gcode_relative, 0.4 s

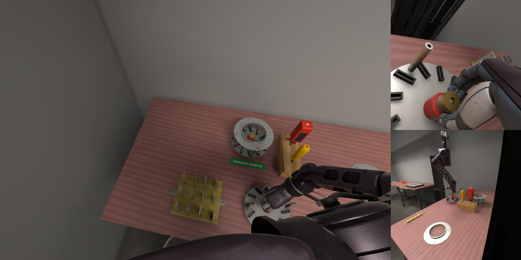R 188 -327 72, 1 0 -100, -23 97 0, 28, tips 12 15 104, 20 57 105, 6 55 105, -8 33 55, -18 33 50. Base. Head -14 56. Camera 119 -20 797, 54 -13 -83, -23 -97 0

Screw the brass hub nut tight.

G91 G1 X1.2 Y1.2 Z-0.3 A0.4 B0.4 C-46.4 S15.8
M100 (thumb) 1.5 10.5 -1.0
M100 (index) -0.7 -2.7 -0.9
M100 (middle) -0.9 -2.9 -1.2
M100 (ring) 0.0 0.9 -2.0
M100 (little) -0.3 0.1 -2.0
